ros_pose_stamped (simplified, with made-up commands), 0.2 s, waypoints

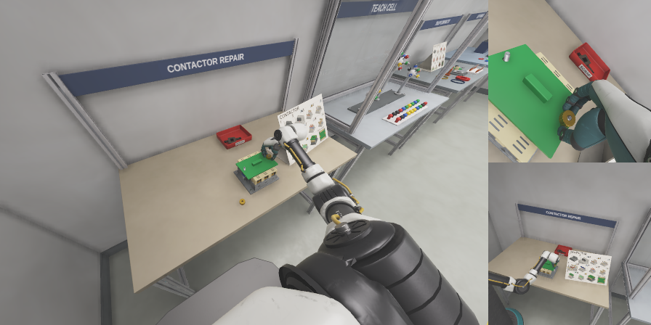R 518 -480 115, 0 -1 -100, 97 25 -1, 27, tips 16 26 124, 24 68 125, 6 68 125, -10 42 56, -22 42 51. Base. Head -32 46. Camera 59 -48 709, 59 -36 -72, -52 -85 0
pose: {position: {x: 0.5180, y: -0.4803, z: 0.1148}, orientation: {x: 0.613, y: 0.790, z: -0.007, w: 0.003}}
gripper: {position: 0.0272}
thumb: {thumb_x: 0.0157, thumb_y: 0.0258, thumb_z: 0.1239}
index: {index_x: 0.0238, index_y: 0.0676, index_z: 0.1253}
middle: {middle_x: 0.0056, middle_y: 0.0685, middle_z: 0.1253}
ring: {ring_x: -0.0101, ring_y: 0.0423, ring_z: 0.0560}
little: {little_x: -0.0220, little_y: 0.0421, little_z: 0.0505}
base: {forward: 0.0000, left: 0.0000, turn_left: 0.000}
head: {pan: -0.550, tilt: 0.801}

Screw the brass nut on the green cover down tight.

pose: {position: {x: 0.5186, y: -0.4818, z: 0.1150}, orientation: {x: 0.454, y: 0.891, z: -0.002, w: -0.001}}
gripper: {position: 0.0270}
thumb: {thumb_x: 0.0155, thumb_y: 0.0263, thumb_z: 0.1239}
index: {index_x: 0.0238, index_y: 0.0671, index_z: 0.1252}
middle: {middle_x: 0.0056, middle_y: 0.0675, middle_z: 0.1251}
ring: {ring_x: -0.0106, ring_y: 0.0418, ring_z: 0.0567}
little: {little_x: -0.0217, little_y: 0.0421, little_z: 0.0504}
base: {forward: 0.0000, left: 0.0001, turn_left: 0.000}
